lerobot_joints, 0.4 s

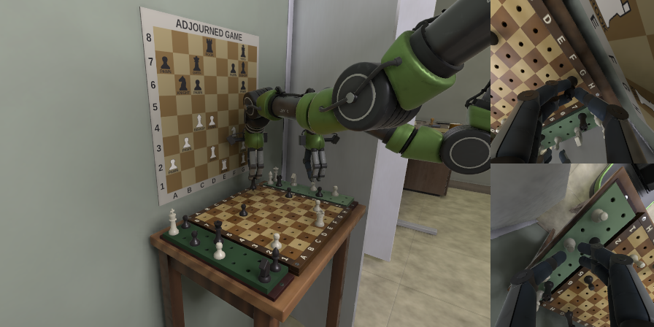R joints -3 11 101 -24 -87 -139, 553 -234 50, -9 6 -99, -73 67 11, 17, tips 0 -17 145, 12 17 146, -12 17 146. L joints -26 45 48 12 -54 160, 701 -108 60, 0 1 -100, 74 -68 -1, 3, tips 0 10 145, 12 -10 146, -12 -8 146. Torso joints 609. Base. Camera 263 560 327, 55 -79 -28, -82 -57 0
{"right_j1.pos": -2.7, "right_j2.pos": 10.8, "right_j3.pos": 100.8, "right_j4.pos": -23.8, "right_j5.pos": -87.1, "right_j6.pos": -139.1, "right_grip.pos": 13, "right_thumb_x.pos": 0.0, "right_thumb_y.pos": -17.4, "right_thumb_z.pos": 145.3, "right_index_x.pos": 11.5, "right_index_y.pos": 16.6, "right_index_z.pos": 146.4, "right_middle_x.pos": -11.5, "right_middle_y.pos": 16.7, "right_middle_z.pos": 146.3, "left_j1.pos": -26.4, "left_j2.pos": 44.5, "left_j3.pos": 47.6, "left_j4.pos": 12.4, "left_j5.pos": -54.2, "left_j6.pos": 160.0, "left_grip.pos": 2, "left_thumb_x.pos": 0.0, "left_thumb_y.pos": 10.4, "left_thumb_z.pos": 144.7, "left_index_x.pos": 11.5, "left_index_y.pos": -10.4, "left_index_z.pos": 146.4, "left_middle_x.pos": -11.5, "left_middle_y.pos": -8.4, "left_middle_z.pos": 146.0, "t1.pos": 608.9, "forward.pos": 0.0, "left.pos": 0.0, "turn_left.pos": 0.0}

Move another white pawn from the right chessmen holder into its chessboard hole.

{"right_j1.pos": -2.7, "right_j2.pos": 10.7, "right_j3.pos": 100.6, "right_j4.pos": -23.9, "right_j5.pos": -86.8, "right_j6.pos": -139.0, "right_grip.pos": 13, "right_thumb_x.pos": 0.0, "right_thumb_y.pos": -17.3, "right_thumb_z.pos": 145.3, "right_index_x.pos": 11.5, "right_index_y.pos": 16.6, "right_index_z.pos": 146.5, "right_middle_x.pos": -11.5, "right_middle_y.pos": 16.0, "right_middle_z.pos": 146.5, "left_j1.pos": -26.5, "left_j2.pos": 44.5, "left_j3.pos": 47.4, "left_j4.pos": 12.6, "left_j5.pos": -53.6, "left_j6.pos": 159.9, "left_grip.pos": 0, "left_thumb_x.pos": 0.0, "left_thumb_y.pos": 6.5, "left_thumb_z.pos": 142.8, "left_index_x.pos": 11.5, "left_index_y.pos": -5.5, "left_index_z.pos": 144.5, "left_middle_x.pos": -11.5, "left_middle_y.pos": -5.4, "left_middle_z.pos": 145.0, "t1.pos": 608.9, "forward.pos": 0.0, "left.pos": 0.2, "turn_left.pos": 0.0}
